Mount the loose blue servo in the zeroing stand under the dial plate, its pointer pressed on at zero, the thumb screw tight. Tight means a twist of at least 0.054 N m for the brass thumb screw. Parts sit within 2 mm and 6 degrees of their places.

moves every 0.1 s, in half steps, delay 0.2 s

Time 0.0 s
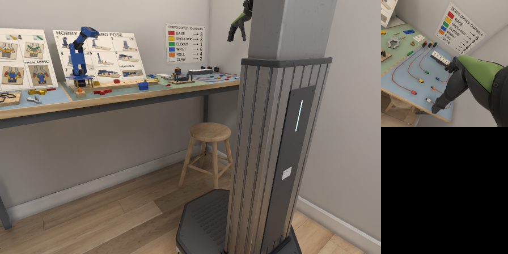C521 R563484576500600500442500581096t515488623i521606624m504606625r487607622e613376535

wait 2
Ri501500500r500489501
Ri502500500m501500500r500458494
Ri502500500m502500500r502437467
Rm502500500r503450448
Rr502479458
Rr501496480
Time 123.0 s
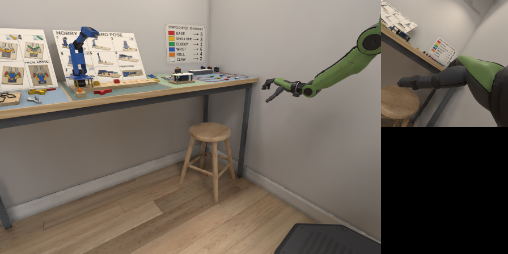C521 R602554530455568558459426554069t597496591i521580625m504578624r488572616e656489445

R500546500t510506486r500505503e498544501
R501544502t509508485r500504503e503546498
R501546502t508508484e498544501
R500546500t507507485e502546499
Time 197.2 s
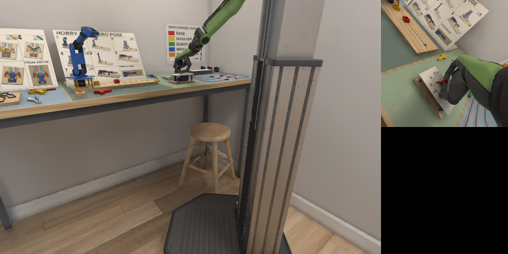C521 R484529545495600502413495548003t518534606i519558608m506545563r490543556e557430518

R500480500498500498500
R500488498
hold
hold
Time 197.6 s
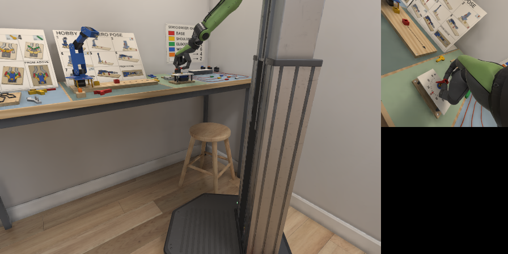C521 R484524545497600501413496548003t518534606i519558608m506545563r490543556e558425521

hold
R499488506500488502500
R498476512499478504500
R497464518499466506500
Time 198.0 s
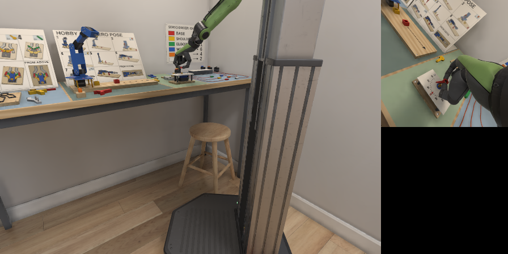C521 R484524545497600501412497548003t518534606i519558608m506545563r490543556e558424522

R497456516497458506500
R496450509493454505500
R498450502491454502500
R499452494489454502500
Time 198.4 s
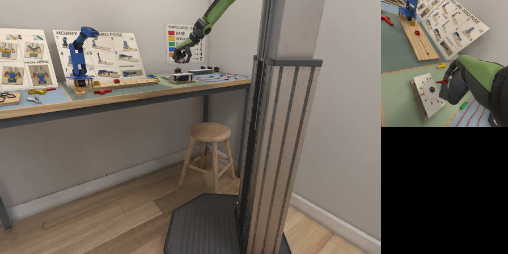C521 R484516548493600498403494524003t518534606i519558608m506545563r490543556e555415529

R500454490488456500500
R500462488488464500500
R502470488490474498500
R502484492494484499500
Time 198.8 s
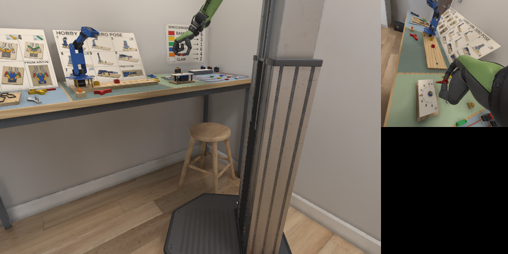C521 R483506546494599489400494493003t518534606i519558608m506545563r490543556e548402537

R501492496
hold
hold
R500502500
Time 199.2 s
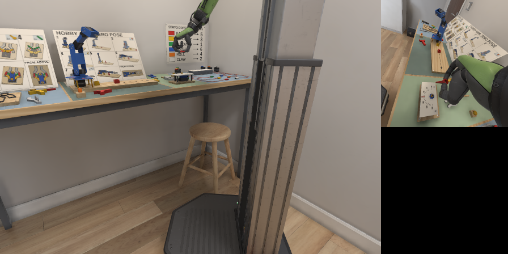C521 R484503545496599485402494484003t518534606i519558608m506545563r490543556e544398539

R500510500e500510500
R500524500e500524500
R500542500e502540500
R498554500e505550497
R498560500e509556496
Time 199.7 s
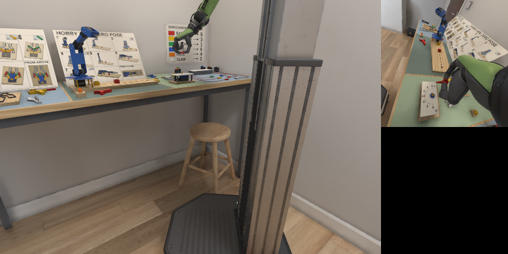C521 R484506545496599485402494484003t518534606i519558608m506545563r490543556e544400539

R498558500e507552497
R498554502e502548498
R498548502e498544502
R498536502e491536504
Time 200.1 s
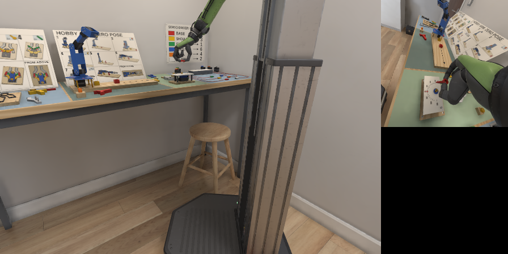C521 R484517545495599486401493485003t518534606i519558608m506545563r490543556e545411539

R498520502e493520505
hold
hold
hold
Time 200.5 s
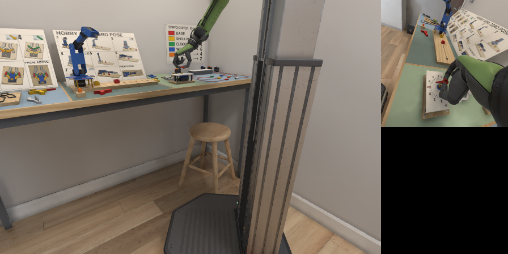C521 R484524545496599485402494484003t518534606i519558608m506545563r490543556e544418539

hold
R500506498500506498500
R501514496502512498500
R501518494504516499500
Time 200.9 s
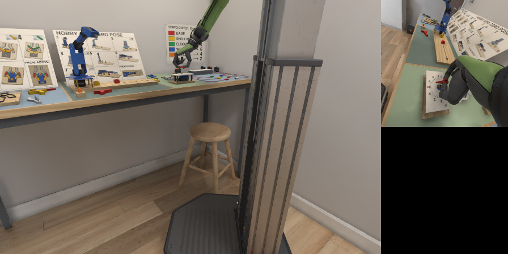C521 R484524545496599485402494484003t518534606i519558608m506545563r490543556e544418539

R501518494506514499500
R501516496508510502500
R500514498509504504500
R500510500507502503500
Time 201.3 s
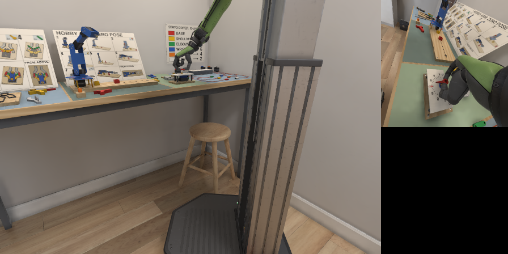C521 R484527544496599488400495493003t518534606i519558608m506545563r490543556e546421538

R500506500
R500504500504500503500
R500504500
R500506500504502503500
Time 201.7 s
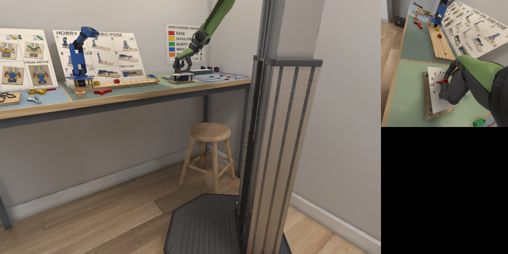C521 R484529544494600492400493495003t518534606i519558608m506545563r490543556e549424536

hold
R500502498
hold
hold
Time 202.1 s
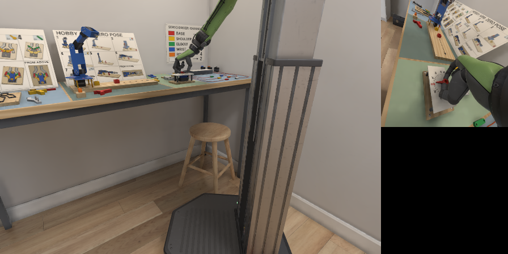C521 R484530545492600494400492496003t518534606i519558608m506545563r490543556e550426535

Rt502506497
hold
hold
hold
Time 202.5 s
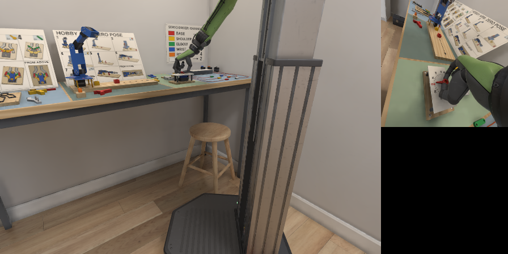C521 R484530544492600495400492495003t518534606i519558608m506545563r490543556e550426535

hold
hold
Rt500503499i500495498
Rt499500500i500499500
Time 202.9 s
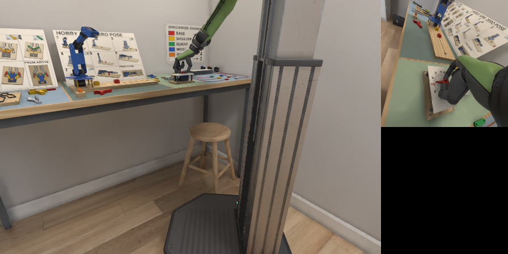C521 R484530544492600494400492495003t519534606i519558608m506545563r490543556e550426535

Rt500498500i500501500
Rt500497501i500503500
Rt500496500i500504499
Rt500495500i500507499m500499503r500499502
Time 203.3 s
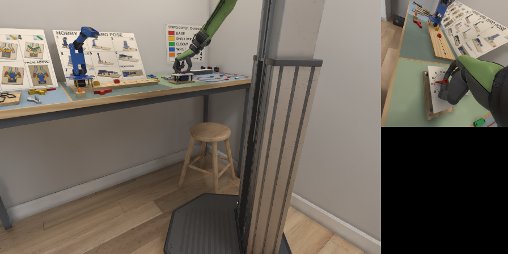C521 R484530544492600494400492495005t519532606i519560609m506545563r490543556e550426535

R502500500t499495500i499504499m500499507r500498506
Rt499496500m500498507r500498508
R502492500496498497500m500500506r500498506
R500478502491492494500t499498501m500500505r500499504
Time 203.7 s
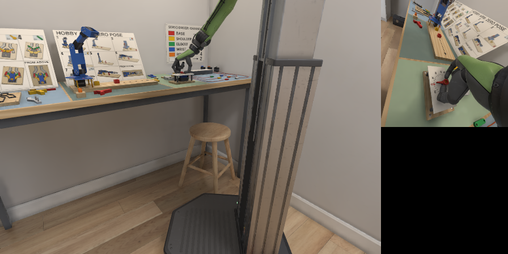C521 R484530544492600494400492495013t518527606i518566608m506544568r490541560e550426535

R498474502489490492500t499501501
R498484500t500503500r500500502
hold
hold
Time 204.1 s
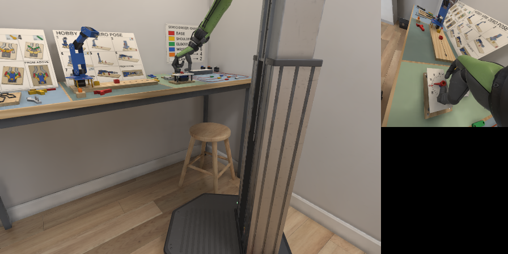C521 R484527545497599489400496491014t517526607i518566608m506543574r490540565e546421538

hold
hold
Rt500503500i500496500
Rt500504500i500495500
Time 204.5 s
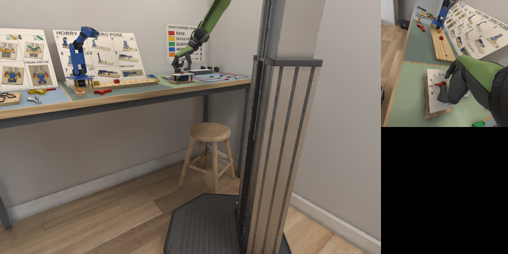C521 R484527544497599489400496491012t517528606i518566608m506543574r490540566e546420538

R500498500i500495500
Rt500503500i500495500
Ri501495500
Rt500502500i501495500
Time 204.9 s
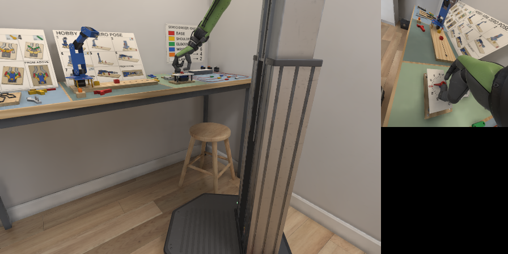C521 R484526544497599488400496491005t517532606i518561608m506543574r490540566e546420538

Rt500503500i501495500
Rt500503500i500495500
Rt500503500i500496500
Rt500503500
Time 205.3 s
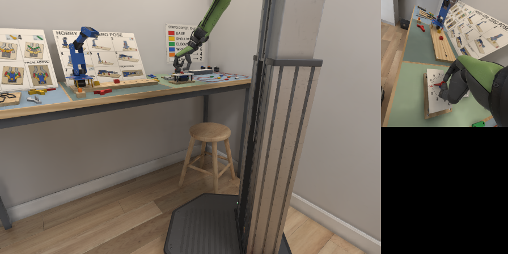C521 R484526544497599488400496491000t517535607i519554608m506543574r490540566e545420538

R500500500t500503500
R498502500505506495500t500504500
R498504502508510489500t500505499
R498504500510506492500t500501499i500498499
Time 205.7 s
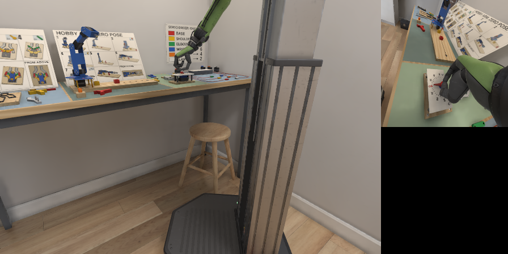C521 R484527545497599489400496491000t517538607i519552608m507543574r490540566e545420538

R498506500507502497500t501502498i501496498m500500499r500501499
R498506498504500501500m500500497r500500497
R500504500504500501500t500502499m500500497r500500497
Rt500502499m500500497r500500497
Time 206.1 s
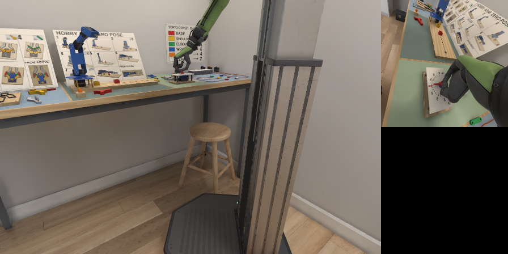C521 R484528545501600495400501495000t518540606i519551608m507543573r490540565e545419539

R502502500i500498499m500500497r500501498
R502502498502500500500t500503498i500497498
Rt501506497i501495497m500500498r500501498
R502502500t501507496i501494496m500500497r500500497
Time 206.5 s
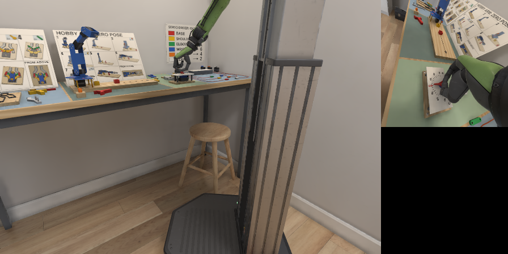C521 R484528545501600496400501495000t517539606i519550607m507543569r490541562e545419538

Rt501507497i501494497m500500497r500500497
Rm500500497r500501497
R502500500502496500500m500501498
R502502500504494501500m500501498r500501498
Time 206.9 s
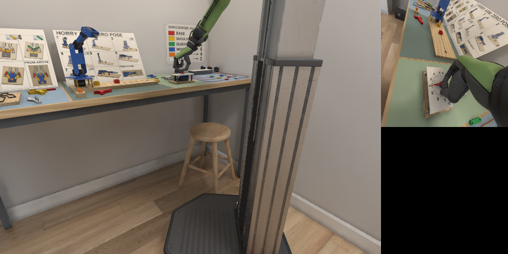C521 R484528545501600497400501495000t517540606i519550607m507544566r490541559e545420538

R502504500506494501500m500501498
R502506500506498501500r500501499
R502508500506500501500
R502510500506500501500
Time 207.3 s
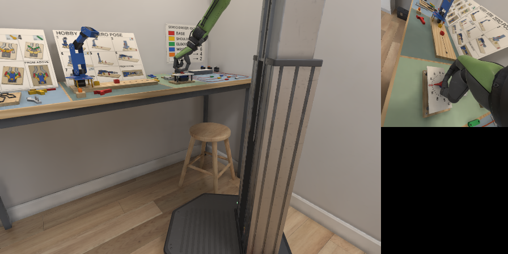C521 R484528545500600500400500492000t517540606i519550607m507545563r490543556e545420538

R502510500506500501500
R504510501
R504510501502500500500
hold
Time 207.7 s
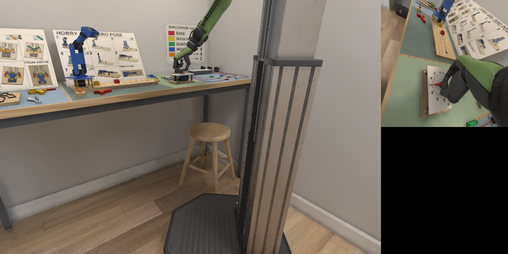C521 R483529545499600503400499492000t518539605i520550606m507545563r490543556e547421538

hold
R506504501494500499500
R506496503489500496500
R504494503489500496500
R502492500490500498500
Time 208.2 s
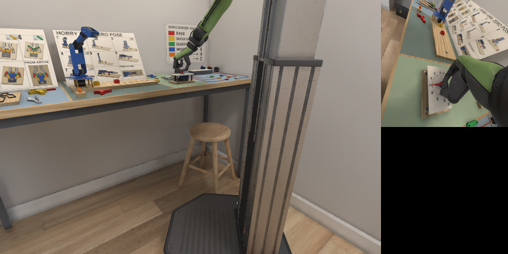C521 R483529545499600502400499491000t518539605i520550606m507545563r490543556e547421538

R502492498494500499500
hold
hold
hold
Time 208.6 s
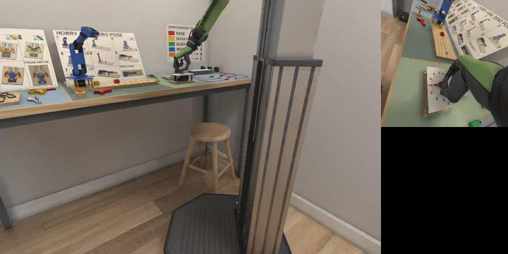C521 R484527545501600495400501491000t517540606i519550607m507545563r490543556e544419539

R500500498502486509500
R505500497507472516500t500502498i500500498m500500502r500499502
R505500497506478513500t500493500i499511500m500500504r500499505
R502500498503490505500t500486502i498518501m500497508r500497509
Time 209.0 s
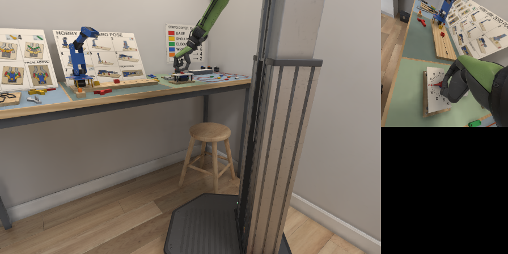C521 R484527545500600496401499488000t517540606i519550607m507545563r490543556e545419539

Rt500486501i498516501m499499509
R500500500m499500507r500499505
hold
Ri500499500
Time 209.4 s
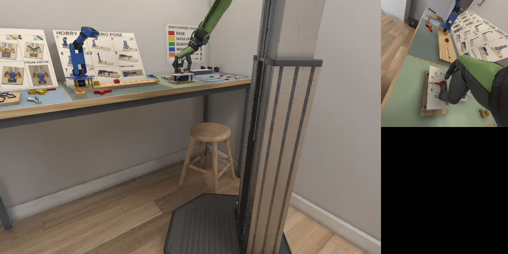C521 R484527545494600498403494478011t517528607i518566608m507543571r490540564e546421538

R500504500502502502500i500499500
R500508500504504503500
R500512498505506505500
R500512498505504505500
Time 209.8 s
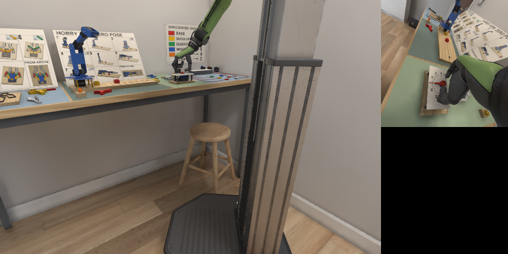C521 R484528545494600499403494478016t517525606i517568608m506544574r490540566e547421538

R502510498505504505500t500501500
R500506500
R500504500
hold
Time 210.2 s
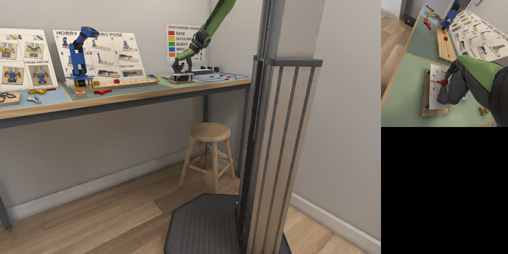C521 R484530545491600502402491481016t517525606i517568608m506544574r490540566e550425535

hold
Rt500503501i500496500
Rt500504501i500495500
hold
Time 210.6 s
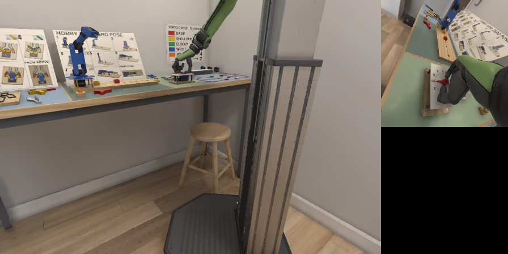C521 R484530545490599503402491481015t517526606i517568608m506544574r490540566e550426535

Rt500503500i500495500
Ri500495500
Rt500502500i500495500
Rt500502501i500499500
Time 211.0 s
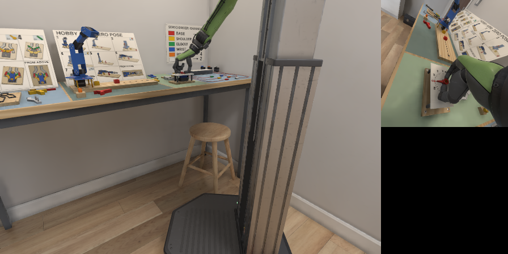C521 R484530545490599503402491481008t517531606i518563608m506544574r490540566e550425535

Rt500503500
Rt500503500
Rt500503500
Rt501500500i501497499
Rt501501499i501495498m500500498r500500498
Rt501502498i501494497m500500497r500500497
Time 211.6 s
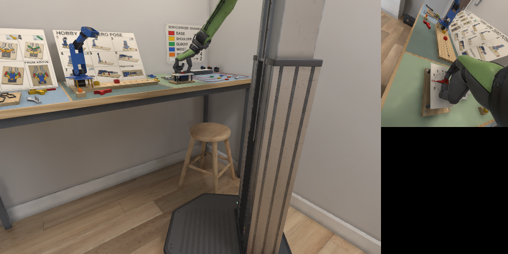C521 R484530545490599503402491481004t517534606i518562608m506544574r490540566e550426535

Rt501504498m500500497
Rt500504499m500500497r500500497
Rm500500497r500500497
R500498500m500500497
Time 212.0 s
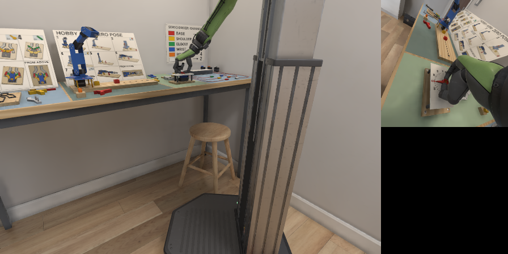C521 R484530545490599503402491481003t518534606i518560608m506544571r490540563e550426535

R500496500498498498500m500500497r500500497
R500494500
Rm500500497r500501497
hold
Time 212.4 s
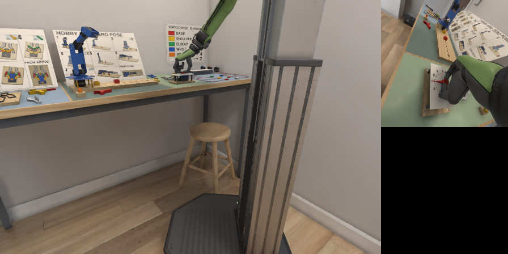C521 R484530545491600502402491481003t517534606i518560608m506544567r490540560e550425535

Rm500500497r500501498
hold
Rm500501498r500501499
R498502498
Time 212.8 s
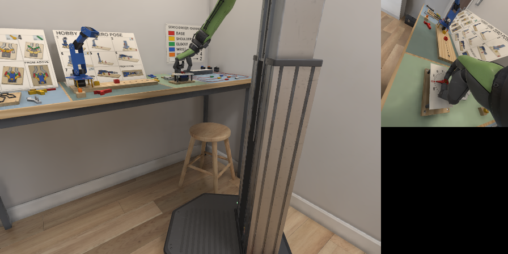C521 R484530545491600502402492480003t518534606i518560608m506544564r490542557e549424536

R500504498502502502500
R500504500
R500504500
hold
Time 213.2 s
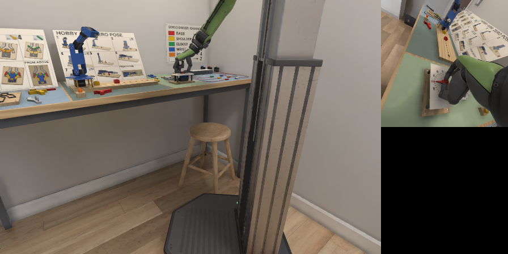C521 R484530544491600502402491481004t517534606i518560608m506545562r490542556e550425535

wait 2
Rt500503499i500497499
Rt500501500i500499500
Rt500499500i500501500
Rt500497501i500502500
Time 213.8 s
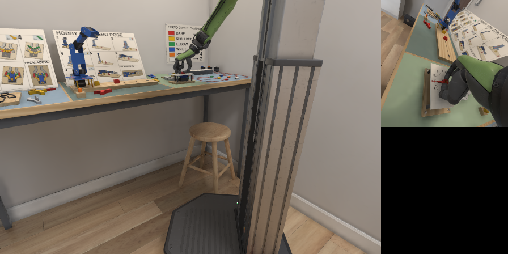C521 R484531545490599503402491481003t517534606i518560608m506545562r490542556e550426535

Rt500496501i500503500
Rt500495501i500504500
Rt500491503i499506500m500499505r500499504
Rt500491503m500499506r500498506
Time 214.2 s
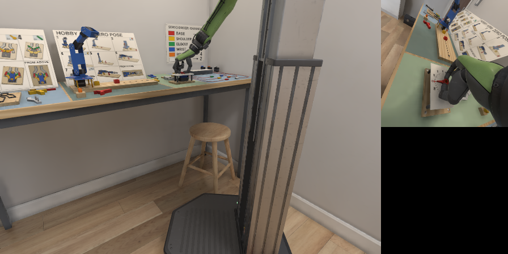C521 R484531545490600503402491481006t517533605i518562608m506545562r490542556e550426535

Rt500492502m500501507r500498507
Rt500493501m500500506r500499505
R504500503t500494501m500500505r500500504
R503488505494496501500t500495501m500499504
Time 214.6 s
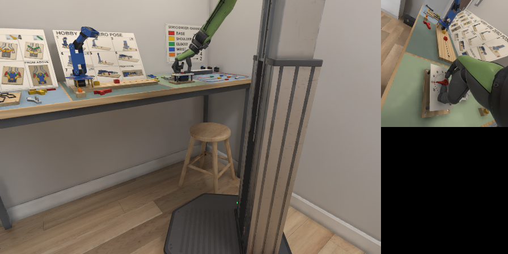C521 R484530544490600503402491481014t517527606i517568608m506544568r490540562e550426535

R501472506484490499500
R497450506474482497500t500502501
R493434507466478496500t500504500
R486428518466482498500
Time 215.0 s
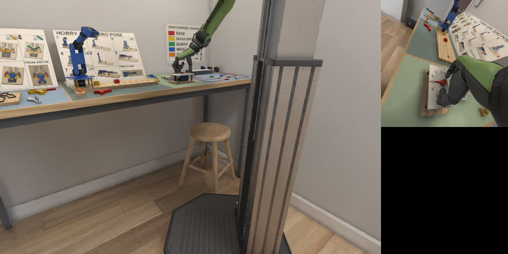C521 R484528545491600497403490478020t517521607i517568608m506543574r490540566e548423537

R477432534471494503500t500503499
R461456564491516506500
R449482588509538508500
R444498601517552509500
